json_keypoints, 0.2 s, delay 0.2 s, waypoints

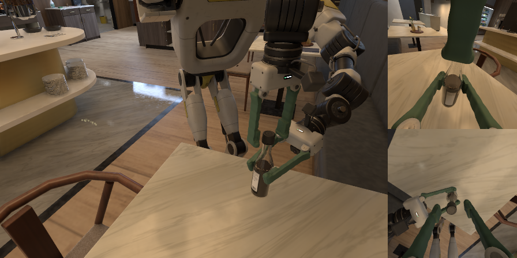R 666 -184 255, 0 2 -100, 4 -100 -2, 62. L 668 -189 152, 17 -92 -35, -99 -17 -3, 39. Camera 999 -478 538, -79 28 -54, 35 94 -2
{"right": {"points": [666.3, -186.4, 375.4, 664.8, -143.6, 256.1, 667.8, -225.2, 254.7]}, "left": {"points": [648.2, -78.6, 194.6, 639.0, -194.0, 151.3, 697.4, -184.1, 153.0]}}

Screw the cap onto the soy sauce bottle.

{"right": {"points": [662.9, -196.4, 395.0, 661.2, -153.7, 275.6, 664.7, -235.2, 274.4]}, "left": {"points": [643.5, -77.6, 179.7, 638.1, -192.3, 136.4, 688.8, -183.7, 137.9]}}
